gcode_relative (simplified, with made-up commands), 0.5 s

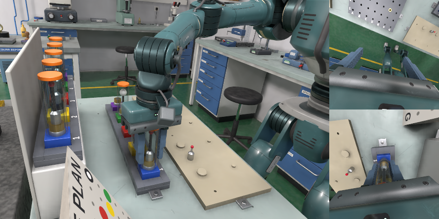R 596 -45 919, 0 1 -100, 100 -2 0, 34. L 368 251 1160, 0 0 -100, 0 -100 0, 110. Base. Camera 794 304 1213, -49 -76 -42, -86 51 8

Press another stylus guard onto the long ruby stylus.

T1 G91 G1 X0.4 Y-0.5 Z-10.4 A0.0 B0.0 C0.0 S29.7
